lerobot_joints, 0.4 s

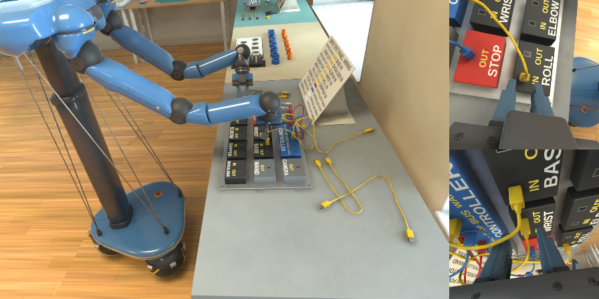R joints 14 49 53 36 -103 -86, 695 -237 97, 8 57 -82, -99 17 2, 37. L joints -8 42 67 37 -107 -79, 630 6 99, -12 -57 -82, -99 17 3, 25. Torso joints 617. Base. Camera 479 -1298 807, 2 80 -60, 99 -10 -9
{"right_j1.pos": 14.0, "right_j2.pos": 48.8, "right_j3.pos": 53.2, "right_j4.pos": 36.2, "right_j5.pos": -103.3, "right_j6.pos": -85.7, "right_grip.pos": 40, "left_j1.pos": -8.3, "left_j2.pos": 41.8, "left_j3.pos": 66.8, "left_j4.pos": 37.1, "left_j5.pos": -107.1, "left_j6.pos": -79.3, "left_grip.pos": 26, "t1.pos": 616.9, "forward.pos": 0.0, "left.pos": 0.0, "turn_left.pos": 0.0}

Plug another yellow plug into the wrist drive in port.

{"right_j1.pos": 12.5, "right_j2.pos": 48.1, "right_j3.pos": 65.3, "right_j4.pos": 31.6, "right_j5.pos": -110.8, "right_j6.pos": -88.4, "right_grip.pos": 76, "left_j1.pos": -7.6, "left_j2.pos": 43.9, "left_j3.pos": 70.3, "left_j4.pos": 38.5, "left_j5.pos": -112.2, "left_j6.pos": -76.1, "left_grip.pos": 26, "t1.pos": 616.8, "forward.pos": 0.0, "left.pos": -0.1, "turn_left.pos": 0.0}
